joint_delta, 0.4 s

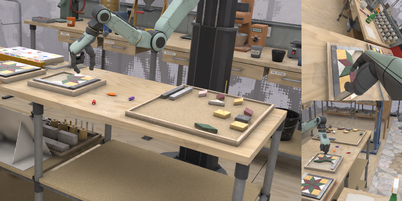R joints 9 35 84 -15 -99 11, 702 -138 86, -28 -2 -96, 85 -47 -24, 25, tips 20 25 148, 20 86 150, 8 52 90, -13 49 79. Torso joints 664. Base. Camera 1836 1289 535, -71 -63 -31, -68 73 8

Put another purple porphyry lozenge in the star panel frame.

R383438619457439587499t500500500i500499500m500500500r500500500 B500500500
